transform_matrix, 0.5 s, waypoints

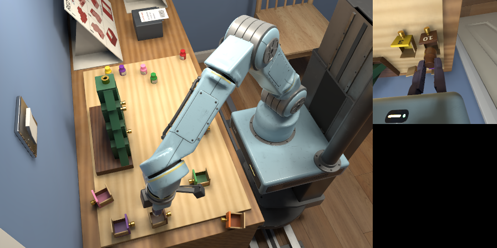R 537 285 905, 14 0 -99, -9 100 -1, 18. Camera 552 618 1678, -16 -59 -79, -97 25 0
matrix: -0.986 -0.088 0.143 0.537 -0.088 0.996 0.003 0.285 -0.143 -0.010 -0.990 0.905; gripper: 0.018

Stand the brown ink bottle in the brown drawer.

matrix: -0.985 -0.096 0.143 0.539 -0.097 0.995 0.004 0.286 -0.143 -0.010 -0.990 0.859; gripper: 0.014
